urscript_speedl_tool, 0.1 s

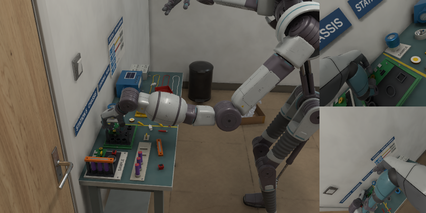R 71 434 1591, -53 51 -67, -62 30 72, 119, tips 21 -14 152, 30 130 154, 6 130 155. L -235 969 1344, 1 100 1, 91 -1 -42, 9, tips 24 -37 133, 27 -78 135, 9 -54 92. Base. Camera 1807, 0 52 85, 100 1 0

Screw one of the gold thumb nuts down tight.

speedl(in_tool([0.000, 0.000, 0.000, 0.00, 0.00, 0.00]), a=5) # right
rq_move(0) # right
set_thumb([0.000, 0.000, 0.000]) # right
set_index([0.000, 0.000, 0.000]) # right
set_middle([0.000, 0.000, 0.000]) # right
speedl(in_tool([-0.005, 0.010, 0.000, -0.01, 0.00, -1.72]), a=5) # left
rq_move(245) # left
set_thumb([-0.001, -0.011, 0.001]) # left
set_index([-0.005, 0.020, 0.001]) # left
set_middle([0.000, 0.000, 0.000]) # left
set_base([0.000, 0.000, 0.00])
